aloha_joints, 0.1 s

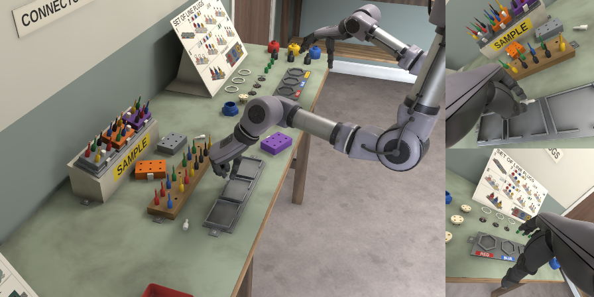R joints 0 -10 110 -11 -60 2, 514 -233 142, 23 0 -97, 97 -10 23, 96, tips 15 -12 123, 26 105 124, 5 106 125, -16 106 122, -40 102 103. L joints 0 13 94 -4 -67 34, 463 391 40, -7 -5 -100, -86 -50 9, 0, tips 14 -34 124, 21 -53 126, 5 -45 63, -12 -42 56, -28 -40 51. Torso joints 547. Base. Camera -89 1196 786, 48 -68 -56, -82 -57 0
[-0.003, 0.228, 1.644, -0.066, -1.164, 0.600, 0.00, 0.014, -0.034, 0.124, 0.021, -0.053, 0.126, 0.005, -0.045, 0.063, -0.012, -0.042, 0.056, -0.028, -0.040, 0.051, 0.000, -0.178, 1.922, -0.196, -1.040, 0.040, 1.00, 0.015, -0.012, 0.123, 0.026, 0.105, 0.124, 0.005, 0.106, 0.125, -0.016, 0.106, 0.122, -0.040, 0.102, 0.103, 0.547, 0.000, 0.000, 0.000]

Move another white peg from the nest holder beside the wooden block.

[0.037, 0.319, 1.532, -0.089, -1.183, 0.821, 0.00, 0.017, -0.050, 0.120, 0.020, -0.038, 0.119, 0.005, -0.045, 0.063, -0.012, -0.042, 0.056, -0.027, -0.040, 0.051, 0.001, -0.178, 1.921, -0.197, -1.040, 0.040, 1.00, 0.015, -0.012, 0.123, 0.026, 0.105, 0.124, 0.005, 0.106, 0.125, -0.016, 0.106, 0.122, -0.040, 0.102, 0.103, 0.547, 0.000, 0.000, 0.000]
